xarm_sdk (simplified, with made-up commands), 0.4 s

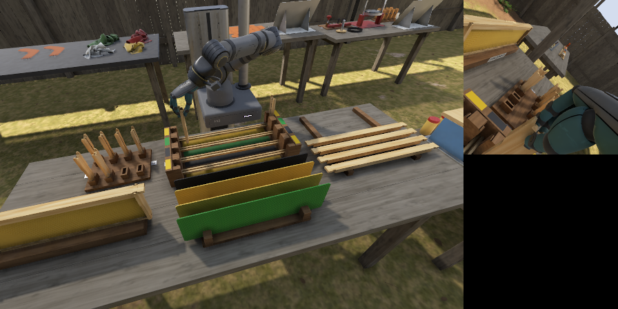R 388 -189 226, 1 -14 -99, 0 -99 14, 5, tips 12 32 105, 18 50 107, 3 49 107. Base. Camera 1029 -165 613, -71 16 -69, 24 97 -3
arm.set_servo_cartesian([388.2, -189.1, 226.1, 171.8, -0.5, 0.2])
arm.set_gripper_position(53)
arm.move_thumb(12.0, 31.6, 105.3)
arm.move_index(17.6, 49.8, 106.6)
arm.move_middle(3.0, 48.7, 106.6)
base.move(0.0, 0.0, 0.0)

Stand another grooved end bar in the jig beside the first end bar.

arm.set_servo_cartesian([375.1, -65.1, 225.9, 172.1, -0.2, 0.0])
arm.set_gripper_position(0)
arm.move_thumb(11.7, 42.1, 102.0)
arm.move_index(17.4, 45.7, 105.4)
arm.move_middle(3.4, 44.3, 104.5)
base.move(-0.1, 0.1, 0.0)
